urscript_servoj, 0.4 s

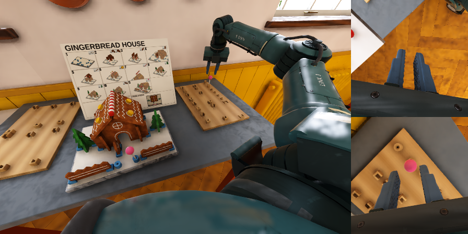R joints 111 63 -103 63 -94 89 42, 534 -552 111, 19 -17 -97, -68 -73 0, 32. L joints 167 61 -134 93 123 -115 136, 348 390 291, 0 1 -100, -94 -35 0, 15. Torso joints 250. Base. Head -32 43. Camera 99 -44 363, 62 -39 -68, -53 -85 0
servoj([1.9416, 1.0938, -1.7918, 1.1040, -1.6457, 1.5537, 0.7371]) # right
rq_move(182) # right
servoj([2.9104, 1.0587, -2.3364, 1.6256, 2.1508, -2.0134, 2.3789]) # left
rq_move(221) # left
set_torso([0.250])
set_base([0.000, 0.000, 0.0000])
set_head([-0.5630, 0.7463])

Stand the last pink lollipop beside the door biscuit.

servoj([1.8703, 1.0976, -1.7969, 1.0866, -1.6442, 1.4796, 0.7358]) # right
set_base([0.000, 0.000, 0.0005])
